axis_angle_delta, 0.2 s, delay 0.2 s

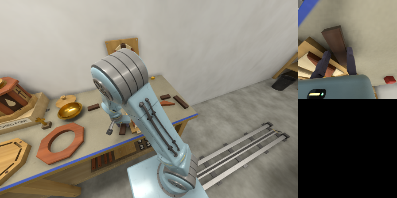R 409 192 871, 0 0 -100, 37 93 0, 44. Base. Head -22 45. Camera 15 154 1457, 66 -27 -71, -38 -92 0

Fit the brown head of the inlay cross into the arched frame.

position: 0.0 0.0 -0.5; gripper: 0.4
base: 0.0 0.0 0.0
